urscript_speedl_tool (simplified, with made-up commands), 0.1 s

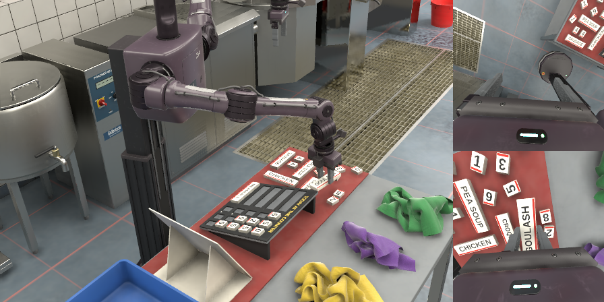R 286 1071 1504, 9 99 9, 67 0 -74, 33. L 171 742 2023, 0 100 0, -35 0 -94, 110. Base. Camera 1145, -3 53 85, 100 6 0

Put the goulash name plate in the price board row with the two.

right: speedl(in_tool([-0.026, -0.035, -0.073, -0.21, -0.07, 1.50]), a=5)
right: rq_move(199)
left: speedl(in_tool([0.000, 0.000, 0.000, 0.00, 0.00, 0.00]), a=5)
left: rq_move(0)
set_base([0.000, 0.000, 0.00])
